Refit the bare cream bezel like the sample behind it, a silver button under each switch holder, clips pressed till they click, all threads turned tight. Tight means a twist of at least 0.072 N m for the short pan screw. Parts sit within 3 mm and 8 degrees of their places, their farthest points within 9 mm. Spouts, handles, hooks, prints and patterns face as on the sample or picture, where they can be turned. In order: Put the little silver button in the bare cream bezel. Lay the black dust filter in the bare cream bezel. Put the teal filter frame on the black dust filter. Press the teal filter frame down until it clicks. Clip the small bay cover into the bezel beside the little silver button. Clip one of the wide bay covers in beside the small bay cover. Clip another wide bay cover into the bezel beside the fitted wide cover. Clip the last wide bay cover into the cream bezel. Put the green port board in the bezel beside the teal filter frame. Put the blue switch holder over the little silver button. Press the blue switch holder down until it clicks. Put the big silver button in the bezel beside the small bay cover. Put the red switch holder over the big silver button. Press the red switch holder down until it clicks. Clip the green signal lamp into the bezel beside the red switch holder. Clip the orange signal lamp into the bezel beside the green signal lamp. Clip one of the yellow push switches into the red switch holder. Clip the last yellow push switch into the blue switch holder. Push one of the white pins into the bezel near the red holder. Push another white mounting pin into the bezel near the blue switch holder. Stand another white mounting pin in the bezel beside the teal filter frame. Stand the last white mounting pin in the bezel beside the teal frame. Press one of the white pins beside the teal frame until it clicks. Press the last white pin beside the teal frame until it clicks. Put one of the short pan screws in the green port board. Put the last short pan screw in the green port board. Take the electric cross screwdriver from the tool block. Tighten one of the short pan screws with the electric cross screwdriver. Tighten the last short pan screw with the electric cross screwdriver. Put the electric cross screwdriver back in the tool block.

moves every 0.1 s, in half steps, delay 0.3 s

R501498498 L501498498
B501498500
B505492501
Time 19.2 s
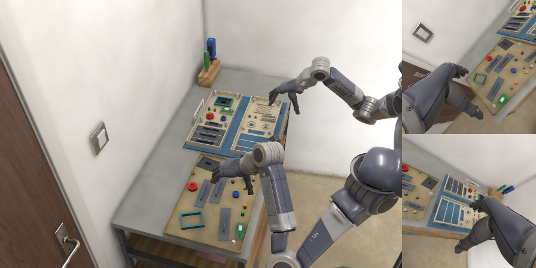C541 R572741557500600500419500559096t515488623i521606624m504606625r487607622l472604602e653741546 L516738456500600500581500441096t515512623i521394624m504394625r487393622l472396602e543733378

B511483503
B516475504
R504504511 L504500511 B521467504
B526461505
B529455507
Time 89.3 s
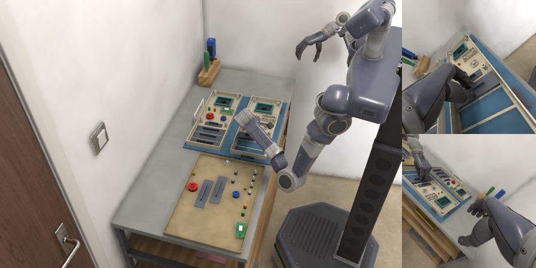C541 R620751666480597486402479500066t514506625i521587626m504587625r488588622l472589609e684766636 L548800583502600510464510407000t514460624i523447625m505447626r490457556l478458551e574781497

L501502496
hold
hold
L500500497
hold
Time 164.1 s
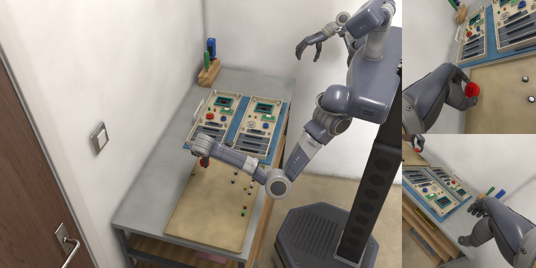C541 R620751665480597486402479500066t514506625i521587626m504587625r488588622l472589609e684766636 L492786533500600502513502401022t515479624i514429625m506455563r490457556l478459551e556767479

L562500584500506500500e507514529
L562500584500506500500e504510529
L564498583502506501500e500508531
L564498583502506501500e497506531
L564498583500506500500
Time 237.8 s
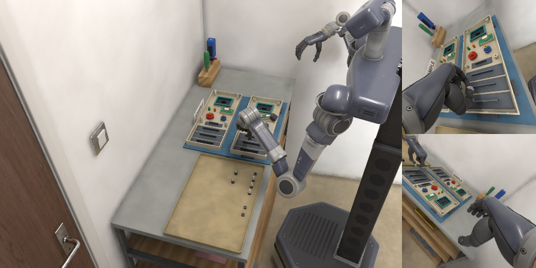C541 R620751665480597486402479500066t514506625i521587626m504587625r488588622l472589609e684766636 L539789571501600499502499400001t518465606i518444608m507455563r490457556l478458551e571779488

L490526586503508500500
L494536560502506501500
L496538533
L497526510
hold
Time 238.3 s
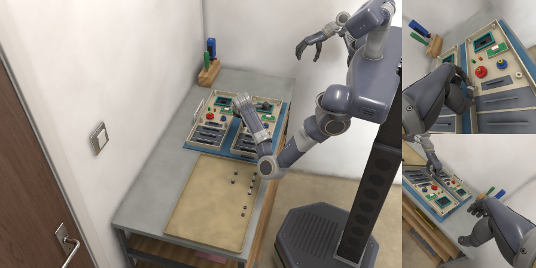C541 R620751666480597486402479500066t514506625i521587626m504587625r488588622l472589609e684766636 L537793597501600499493499400001t518466606i520444609m507455563r490457556l478458551e556771503

hold
L500500497
hold
L497500497507502498500
L495502496511502496500
L498504496508500499500
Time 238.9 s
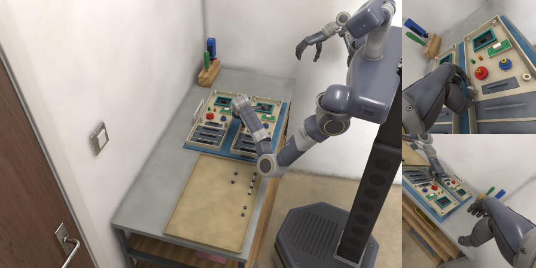C541 R620751665480597486402479500066t514506625i521587626m504587625r488588622l472589609e684766636 L537798600500600500493500400001t518466606i520444609m507455563r490457556l478458551e556771505

L500506497
L500506497
L500506497
hold
hold
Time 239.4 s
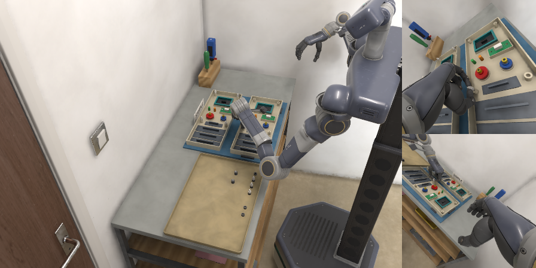C541 R620751665480597486402479500066t514506625i521587626m504587625r488588622l472589609e684766636 L536799600501600505492506400001t518466606i520444609m507455563r490457556l478458551e558773504

hold
Lt503485492i502514490m500500501r500501501l501501501
Lt504476485i504522482m500500502r500501502
Lt505470478i506526476m500500501r500500501
hold
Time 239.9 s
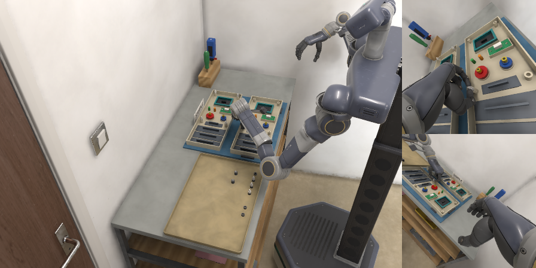C541 R620751666480597486402479500066t514506625i521587626m504587625r488588622l472589609e684766636 L536799600501600506492506400001t518466606i520444608m507455563r490457556l478458551e558773503

Li507527476m500500499r500499499l500499499
hold
Lm500500499
hold
hold
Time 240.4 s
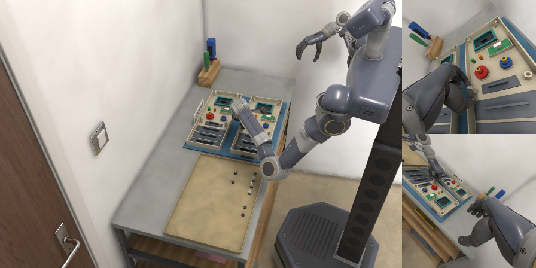C541 R620751665479597486402479500066t514506625i521587626m504587625r488588622l472589609e684766636 L536799600501600505492505400000t518465607i519444608m507455564r490457557l479459552e558773503

L500508497
L500514497
L501520496
L501522496
L501524496498500499500
L501524496
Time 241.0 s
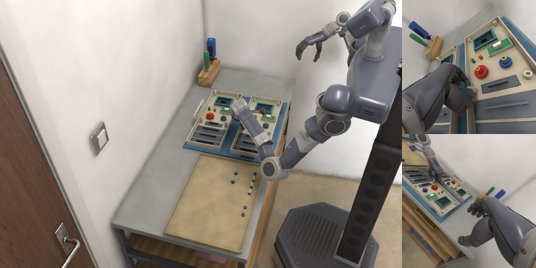C541 R620751665479597486402479500066t514506625i521587626m504587625r488588622l472589609e684766636 L536800600501600506492506400000t518465607i518443608m507455563r490457556l478458551e559773503

hold
hold
L500522497
hold
L500520497
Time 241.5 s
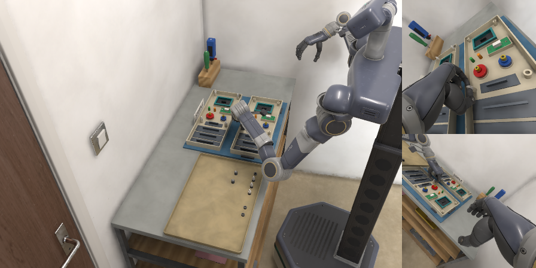C541 R620751665479597486402479500066t514506625i521587626m504587625r488588622l472589609e684766636 L536801600501600507493507401000t518464605i518442608m507455563r490457556l478458551e560774503

L501510498
L502502501t503478485i505524484
L502500501t501492496i502509496
Lt500501500i500499500
Lt500502499i500497499
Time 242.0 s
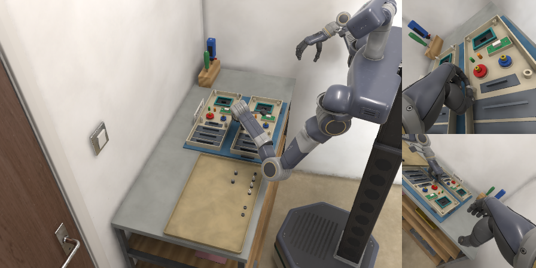C541 R620751665479597486402479500066t514506625i521587626m504587625r488588622l472589609e684766636 L536801600501600506492506400000t518464606i518442608m507455563r490457556l478458551e559774503

Lt500504501i499495500
Lt500503501i499496500
Lt500502500
Lm500501505r500502503l501502502
Lt499501500i500499500m500502507r500501503l500501503
